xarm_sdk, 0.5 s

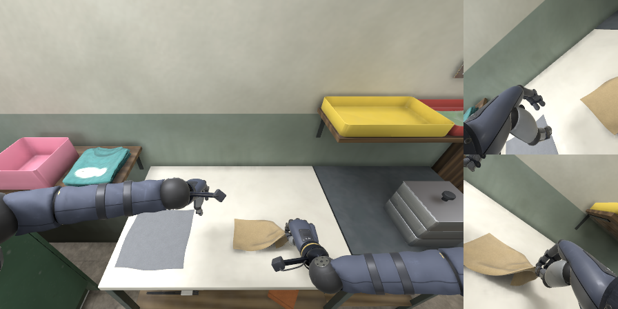R 485 -188 80, 37 5 -93, 93 -2 37, 0, tips 16 48 122, 18 59 126, 3 46 121, -10 43 56, -22 42 51. L 548 97 162, 4 -5 -100, -99 9 -4, 42, tips 15 -18 124, 24 -75 125, 6 -75 125, -10 -40 66, -21 -39 60. Base. Head 0 40. Camera 135 0 722, 77 0 -64, 0 -100 0
right.set_servo_cartesian([485.4, -188.3, 79.6, 158.1, -3.1, 90.3])
right.set_gripper_position(0)
right.move_thumb(16.4, 47.6, 121.6)
right.move_index(17.8, 59.0, 126.4)
right.move_middle(2.9, 46.4, 121.2)
right.move_ring(-10.2, 43.4, 55.7)
right.move_little(-21.9, 41.9, 50.8)
left.set_servo_cartesian([548.2, 97.1, 162.4, -177.6, -2.8, -95.5])
left.set_gripper_position(370)
left.move_thumb(15.1, -18.4, 124.5)
left.move_index(24.1, -75.2, 125.3)
left.move_middle(5.9, -75.1, 125.3)
left.move_ring(-9.5, -40.4, 66.4)
left.move_little(-21.4, -39.3, 59.8)
base.move(0.0, 0.0, 0.0)
head.move(0.0, 39.9)

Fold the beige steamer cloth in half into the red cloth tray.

right.set_servo_cartesian([485.1, -192.5, 80.0, 164.7, -2.7, 91.5])
right.move_thumb(19.2, 70.9, 108.5)
right.move_index(19.5, 37.0, 117.4)
right.move_middle(5.2, 39.9, 117.0)
right.move_ring(-10.3, 43.7, 55.5)
right.move_little(-21.4, 41.6, 51.3)
left.set_servo_cartesian([523.4, 65.7, 142.0, -176.7, -2.8, -95.6])
left.set_gripper_position(368)
left.move_thumb(15.4, -18.4, 124.4)
left.move_index(24.1, -74.8, 125.3)
left.move_middle(6.0, -75.2, 125.2)
left.move_little(-20.9, -39.2, 59.0)
head.move(0.1, 39.9)
